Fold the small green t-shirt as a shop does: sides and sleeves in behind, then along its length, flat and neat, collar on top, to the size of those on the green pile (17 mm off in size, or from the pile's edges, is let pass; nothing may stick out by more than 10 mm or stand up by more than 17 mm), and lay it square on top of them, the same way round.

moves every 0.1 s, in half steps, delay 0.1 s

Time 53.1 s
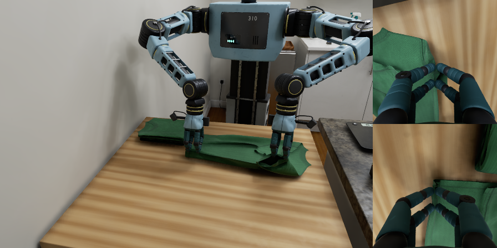C526 R504637477496599486527514595000t519492629i519508629m481508629r481492629e466544537 L573625447496599485454485412000t518510630i519494629m481493629r481508630e641541481

Re529448474
R500498502498500500500e529454480
Re522468485
hold
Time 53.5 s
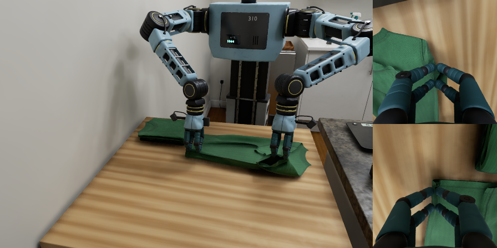C526 R504637477496599486527515595000t519492629i519508629m481508629r481492629e470535534 L573625447496599485454485412000t518510630i519494629m481493629r481508630e641541481

hold
hold
R498498502
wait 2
L499496506
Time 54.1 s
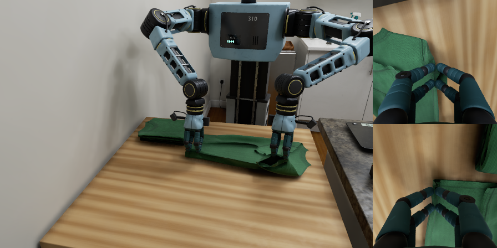C526 R504637477496599486527515595000t519492629i519508629m481508629r481492629e471534534 L573625447496599485454485412000t518510630i519494629m481493629r481508630e641541481

R500494508498500502500e495504503 L504488522496490503500
R501488516495500503500e487496509 L508480537495480505500
R503486524491500504500e482498512 L513478553493472507500
R506488527488500502500e480494514 L515482562491470508500
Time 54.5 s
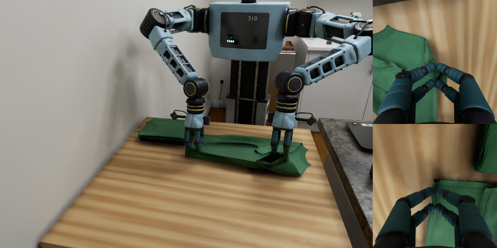C526 R504636479495598483527517595000t519492629i519508629m481508629r481492629e469534535 L574623451495598483461482409000t518510630i519494629m481493629r481508630e645540483

R508492529490500502500e480502514 L517490564491468508500
R508496527490500502500e480506514 L517496564492466510500
R508498527491500504500e484508511 L517500562494466509500
R506500527490500502500e482508514 L517506562494468509500
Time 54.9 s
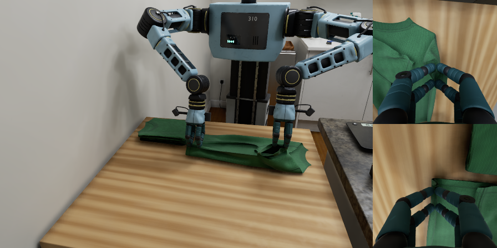C526 R505635482494597478527522594000t519492629i519508629m481508629r481492629e467534537 L577622460494597478477477405000t518510630i519494629m481493629r481508630e649540485

R506502527490500502500t500508497e484512513 L517512562494470509500e521512514
R506504527490500502500e482516514 L516516560494472509500e519512512
R507504525490500502500e484518511 L513518554492472512500
R507506525490500502500e486522513 L512522551494474511500e510512508
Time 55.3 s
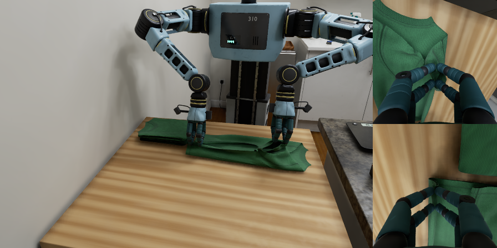C526 R507635487492596473526528592000t519492630i519508629m481508629r481492629e463536539 L580624470492596472497472404000t518510630i519494629m481494629r481508630e654542488

R506506521490500502500e486524513 L512526547494476509500e510520508
R506506519490500502500r500513494e486526513 L511528543494480509500e507518507
R504508518493500504500e486528513 L510530541493482507500e506524507
R503508516492500502500e488528513 L510530537493484507500e503522505
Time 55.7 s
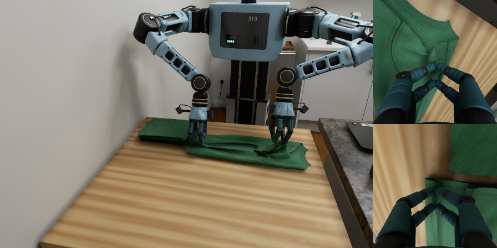C526 R507636489491594468526534591000t519492630i519508629m481508629r481492629e461540541 L581629476491594468510469406000t518510630i519494629m481495628r481506629e656545489

R503508516492500502500 L508530531493486507500
R503510514492500502500 L508528527495488507500
R502508512493500504500 L507528523495490507500
R502508510495500503500 L506526521495490505500
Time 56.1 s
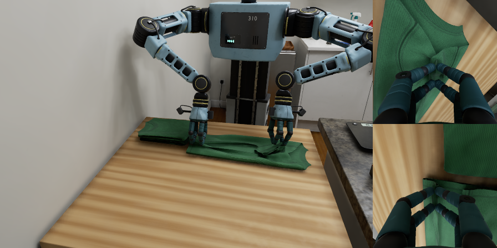C526 R508638491490593464525538589000t519492630i519508629m481508629r481492630e460543543 L583633481490593464518466408000t518510630i519494629m481495628r481506629e656549490

R502508510494500501500 L506524517495492505500
R502506508494500501500 L503520514495494503500
R499504506 L502514510
hold
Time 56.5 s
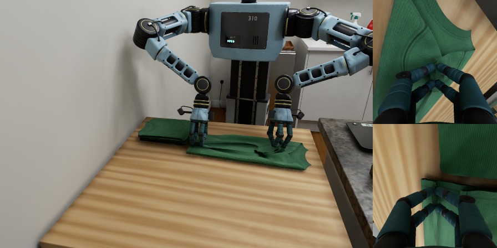C526 R508639492489592461525540588000t519492630i519508629m481508629r481492630e460544543 L583637483489592461522464409000t518510630i519494629m481495628r481506629e656551491

hold
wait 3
R501500504502500500500 L501500506502500500500
R501502504 L502502512504500499500
R501504506504500499500 L503504516506498499500
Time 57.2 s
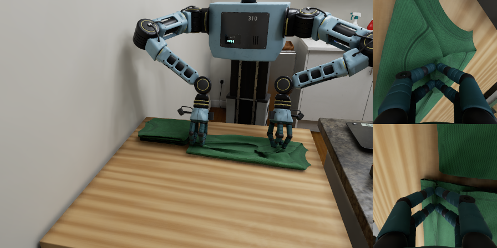C526 R508639492489591461525540588000t519492630i519508629m481508629r481492630e460544543 L583637483489592461523464409000t518510630i519494629m481495628r481506629e656552491

R502506508506500499500 L504504520508498498500
R502506510507500496500 L506506519510498498500
R502506510507500496500 L506506519510500498500
R502506510507500496500 L506510519510500498500
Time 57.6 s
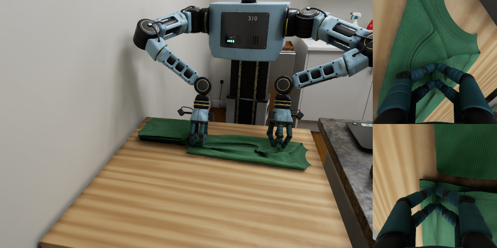C526 R508640493490593464525537589000t519492630i519508629m481508629r481492630e460544543 L584638486490593465523468408000t518510630i519494629m481495628r481506629e656552491

R502506510 L506510517510500498500
R502506508506498499500 L505510515507500496500
R502504508 L503508514508500498500
R499504506504500499500 L502506510
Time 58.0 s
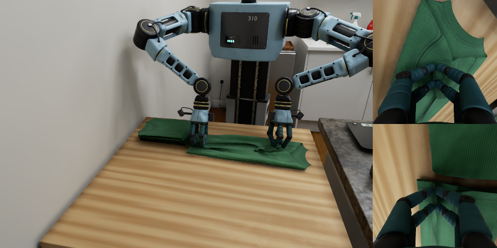C526 R509641494491594468525534591000t519492630i519508629m481508629r481492630e460545543 L585640488492595470523473407000t518510630i519494629m481495628r481506629e656552491

hold
hold
R500498502
R500498502
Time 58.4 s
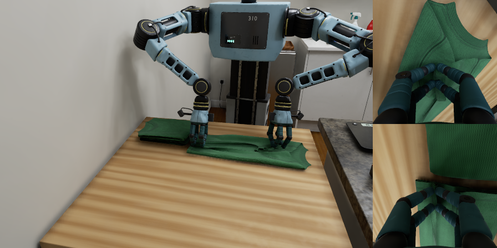C526 R509642495491595469526532591000t519492630i519508629m481508629r481492629e460545543 L585641489492596472523474406000t518510630i519494629m481495628r481506629e656552491

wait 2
R498498502504500499500 L499498504504500497500
R498498502510500498500 L499496506509500496500
R498498500513500495500m500488495 L500496508515500495500
R500498500517500494500 L500496510519500494500e489484488
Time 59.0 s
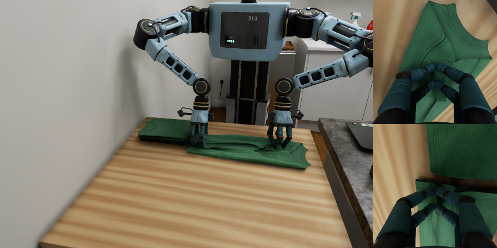C526 R509641495492596472526530592000t519492630i519508629m481508629r481492629e460544543 L585641490493596474522477405000t518510630i519494629m481495628r481506629e656552491

R500496500517500494500 L500496510519500494500e487486488
R500496500515500495500 L498494511517500494500e490488490
L497496507511500496500
L499496504
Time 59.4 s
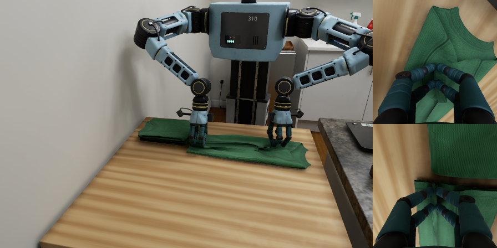C526 R509641495495598480527520594000t519492630i519508629m481508629r481492630e461543542 L585640491496599484522486403000t518510630i519494629m481495628r481506629e654550489

R501498504502500500500
hold
hold
hold
R498500502
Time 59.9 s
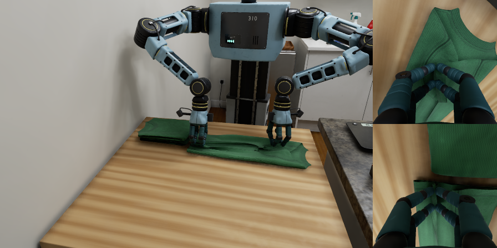C526 R509641495495598482527519595000t519492630i519508629m481508629r481492630e461543542 L585640491497599486522487403000t518510630i519494629m481495628r481506629e654550489

hold
Rt500506497i500491496m500491495r500510495 Lt500494497i500508496m500507497r500492496
Rt500498500i500501500m500500499r500500499 Lt500501500i500499500m500497500r500502500
Rt500490501i500510502m500510501r500490501 Lt500509501i500489502m500487502r500512502
Rt500488502i500513503m500513502r500487502 Lt500511501i500486502m500485502r500514502
Rt500489501i500512502m500513502r500487502 Lt500510501i500486502m500487502
Rm500507501r500492501 Li500492501r500507501
